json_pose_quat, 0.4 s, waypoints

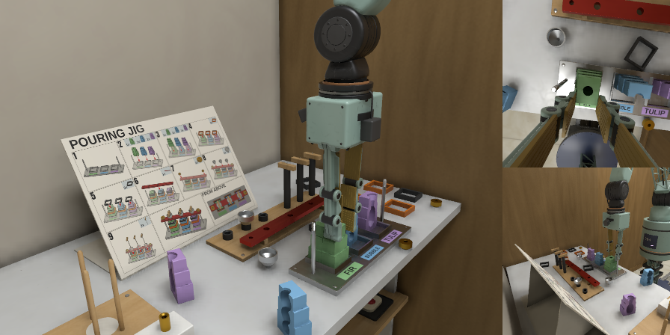R 679 98 107, -1 0 -100, 0 -100 0, 38. Camera 323 697 456, 66 -68 -32, -72 -69 -3
{"arm": {"position": [0.679, 0.098, 0.107], "rotation": [0.001, -1.000, 0.001, 0.003], "gripper": 0.038}}

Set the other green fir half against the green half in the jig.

{"arm": {"position": [0.679, 0.098, 0.106], "gripper": 0.048}}
